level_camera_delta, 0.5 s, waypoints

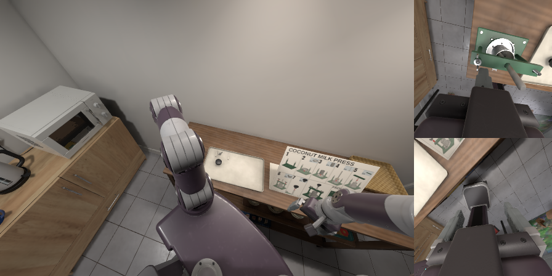R 374 610 81, 0 100 0, 68 0 -73, 94. L -203 720 504, 0 100 0, 96 0 -27, 0. Base. Head 47 52. Camera 875, 0 79 61, 100 0 0

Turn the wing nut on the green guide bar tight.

R499500500 L471501532500500500500 B500500500
